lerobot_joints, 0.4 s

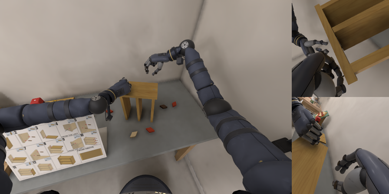R joints 64 11 -27 62 79 -82 -49, 658 -29 318, 7 33 -94, 19 92 34, 21, tips 15 29 124, 23 64 126, 6 65 125, -10 40 66, -22 39 60. L joints 72 53 -91 124 -8 -49 7, 591 134 285, 94 24 -25, -25 97 0, 0, tips 17 -39 106, 19 -54 107, 7 -44 68, -10 -42 61, -22 -40 55. Torso joints 779. Base. Head 0 47. Camera 130 0 670, 68 0 -73, 0 -100 0
{"right_j1.pos": 64.3, "right_j2.pos": 11.1, "right_j3.pos": -27.1, "right_j4.pos": 61.8, "right_j5.pos": 79.2, "right_j6.pos": -82.3, "right_j7.pos": -48.9, "right_grip.pos": 22, "right_thumb_x.pos": 15.1, "right_thumb_y.pos": 28.8, "right_thumb_z.pos": 124.5, "right_index_x.pos": 23.5, "right_index_y.pos": 64.3, "right_index_z.pos": 125.9, "right_middle_x.pos": 6.5, "right_middle_y.pos": 64.8, "right_middle_z.pos": 125.3, "right_ring_x.pos": -9.8, "right_ring_y.pos": 40.3, "right_ring_z.pos": 65.7, "right_little_x.pos": -21.6, "right_little_y.pos": 39.0, "right_little_z.pos": 60.0, "left_j1.pos": 71.8, "left_j2.pos": 52.7, "left_j3.pos": -91.1, "left_j4.pos": 123.8, "left_j5.pos": -8.4, "left_j6.pos": -48.5, "left_j7.pos": 7.5, "left_grip.pos": 0, "left_thumb_x.pos": 17.4, "left_thumb_y.pos": -39.1, "left_thumb_z.pos": 106.1, "left_index_x.pos": 19.0, "left_index_y.pos": -53.9, "left_index_z.pos": 106.8, "left_middle_x.pos": 6.7, "left_middle_y.pos": -44.3, "left_middle_z.pos": 67.6, "left_ring_x.pos": -10.1, "left_ring_y.pos": -41.6, "left_ring_z.pos": 60.6, "left_little_x.pos": -21.6, "left_little_y.pos": -40.2, "left_little_z.pos": 54.9, "t1.pos": 778.8, "forward.pos": 0.0, "left.pos": 0.0, "turn_left.pos": 0.0, "pan.pos": 0.0, "tilt.pos": 47.0}

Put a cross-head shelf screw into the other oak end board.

{"right_j1.pos": 64.3, "right_j2.pos": 11.1, "right_j3.pos": -27.1, "right_j4.pos": 61.8, "right_j5.pos": 79.2, "right_j6.pos": -82.3, "right_j7.pos": -48.9, "right_grip.pos": 22, "right_thumb_x.pos": 15.0, "right_thumb_y.pos": 29.0, "right_thumb_z.pos": 124.4, "right_index_x.pos": 23.5, "right_index_y.pos": 64.4, "right_index_z.pos": 125.9, "right_middle_x.pos": 6.4, "right_middle_y.pos": 64.5, "right_middle_z.pos": 125.5, "right_ring_x.pos": -9.8, "right_ring_y.pos": 40.4, "right_ring_z.pos": 65.6, "right_little_x.pos": -21.3, "right_little_y.pos": 39.0, "right_little_z.pos": 60.1, "left_j1.pos": 71.8, "left_j2.pos": 52.7, "left_j3.pos": -91.1, "left_j4.pos": 123.8, "left_j5.pos": -8.4, "left_j6.pos": -48.5, "left_j7.pos": 7.5, "left_grip.pos": 4, "left_thumb_x.pos": 17.4, "left_thumb_y.pos": -32.4, "left_thumb_z.pos": 105.9, "left_index_x.pos": 18.0, "left_index_y.pos": -60.8, "left_index_z.pos": 106.9, "left_middle_x.pos": 6.7, "left_middle_y.pos": -44.3, "left_middle_z.pos": 68.8, "left_ring_x.pos": -10.1, "left_ring_y.pos": -41.6, "left_ring_z.pos": 61.5, "left_little_x.pos": -21.2, "left_little_y.pos": -40.2, "left_little_z.pos": 55.1, "t1.pos": 778.8, "forward.pos": -0.2, "left.pos": 0.0, "turn_left.pos": 0.0, "pan.pos": -0.1, "tilt.pos": 47.1}
